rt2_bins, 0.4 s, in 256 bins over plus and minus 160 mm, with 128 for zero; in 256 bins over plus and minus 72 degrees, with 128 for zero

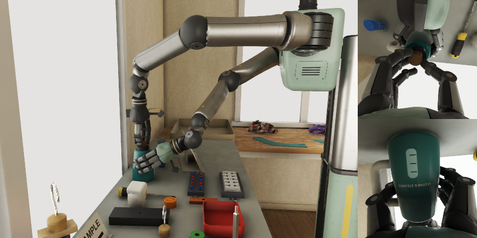R 664 201 71, 88 14 -45, -15 99 0, 72, tips 0 -47 145, 23 46 146, 0 43 147, -23 36 146. L 664 205 161, 2 -7 -100, -17 98 -8, 21, tips 0 15 143, 23 -17 146, 0 -24 147, -23 -5 141. Base. Camera 224 1163 436, 28 -95 -17, -96 -28 0

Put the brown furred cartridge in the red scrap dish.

0 128 128 128 128 128 128 139 128 128 128 128 128 128 128 128 128 128 128 128 129 128 137 128 128 128 243 128 129 130 128 127 128 128 129 128 128 126 129 128 128 128
